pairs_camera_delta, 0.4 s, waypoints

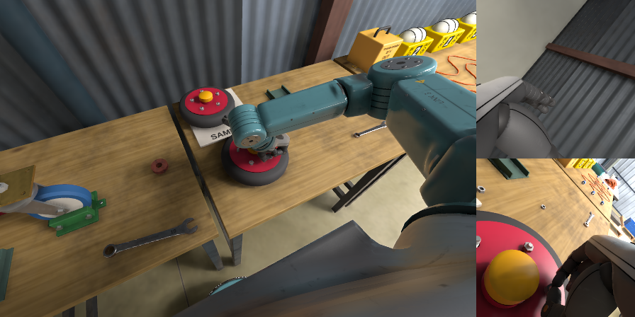R 100 -2 594, 0 59 81, 86 -41 30, 0, tips 17 38 105, 19 56 107, 7 43 71. L -552 -115 -35, -35 -77 53, 90 -12 41, 96, tips 15 12 123, 21 -106 124, 4 -106 125. Base. Head -25 54. Camera 535, 0 -59 -81

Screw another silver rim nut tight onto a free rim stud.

R: position x=+1 y=-1 z=+1 rotation rx=+0.0 ry=-18.8 rz=-25.9 thumb thumb_x=+1 thumb_y=-3 thumb_z=+1 index index_x=+0 index_y=+3 index_z=+0 middle middle_x=+0 middle_y=+0 middle_z=+2 | L: position x=+1 y=+0 z=+0 rotation rx=+0.1 ry=+0.0 rz=+0.1 | base forward=+0 left=+0 turn_left=+0.0
